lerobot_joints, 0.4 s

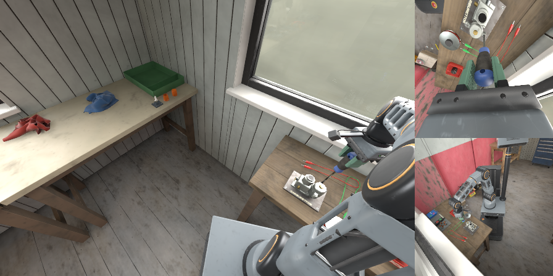R joints 33 7 105 -1 68 47, 392 -222 1042, -1 -1 -100, 98 18 -1, 31. Torso joints 451. Base. Head 12 49. Camera 15 183 1476, 64 14 -75, 21 -98 0
{"j1.pos": 33.3, "j2.pos": 7.1, "j3.pos": 104.7, "j4.pos": -0.9, "j5.pos": 68.3, "j6.pos": 46.9, "grip.pos": 33, "t1.pos": 451.0, "forward.pos": 0.0, "left.pos": 0.0, "turn_left.pos": 0.0, "pan.pos": 11.9, "tilt.pos": 49.0}

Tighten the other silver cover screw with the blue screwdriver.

{"j1.pos": 33.8, "j2.pos": 8.0, "j3.pos": 104.3, "j4.pos": -0.1, "j5.pos": 67.8, "j6.pos": 102.0, "grip.pos": 23, "t1.pos": 450.6, "forward.pos": 0.1, "left.pos": 0.0, "turn_left.pos": 0.0, "pan.pos": 11.9, "tilt.pos": 49.0}
